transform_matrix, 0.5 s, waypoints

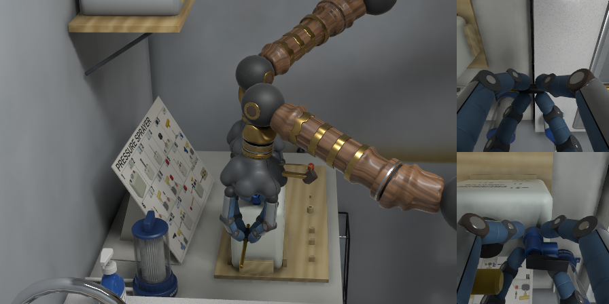R 556 361 216, 0 0 -100, 34 94 0, 36, tips 0 -29 177, 27 0 178, 0 27 178, -27 0 178. L 475 542 235, 11 5 -99, -93 35 -8, 17, tips 0 18 178, 18 0 178, -1 -18 178, -19 -1 178. Base. Camera -190 1672 1084, 47 -76 -45, -86 -52 -3
right matrix: -0.941 0.340 0.002 0.556 0.340 0.941 0.002 0.361 -0.001 0.002 -1.000 0.216; gripper: 0.036; thumb: 0.000 -0.029 0.177; index: 0.027 0.000 0.178; middle: 0.000 0.027 0.178; ring: -0.027 0.000 0.178
left matrix: -0.346 -0.932 0.107 0.475 -0.934 0.353 0.052 0.542 -0.086 -0.082 -0.993 0.235; gripper: 0.017; thumb: 0.000 0.018 0.178; index: 0.018 0.000 0.178; middle: -0.001 -0.018 0.178; ring: -0.019 -0.001 0.178
base: 0.000 0.000 0.000

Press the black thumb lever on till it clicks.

right matrix: -0.940 0.341 0.000 0.557 0.341 0.940 0.003 0.359 0.001 0.003 -1.000 0.227; gripper: 0.046; thumb: 0.000 -0.032 0.178; index: 0.033 0.000 0.179; middle: 0.000 0.034 0.178; ring: -0.032 0.000 0.178
left matrix: -0.346 -0.932 0.107 0.475 -0.934 0.353 0.051 0.542 -0.086 -0.082 -0.993 0.235; gripper: 0.002; thumb: -0.001 0.014 0.176; index: 0.013 -0.004 0.176; middle: 0.003 -0.014 0.176; ring: -0.013 0.004 0.175
